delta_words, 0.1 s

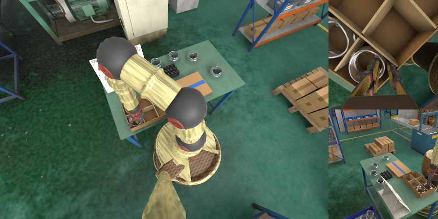R -182 955 300, -1 100 0, 93 1 -38, 21. Base. Camera 1020, 0 92 39, 100 0 0

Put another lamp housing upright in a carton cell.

R up 2 near 1 tipaway 0 open 9
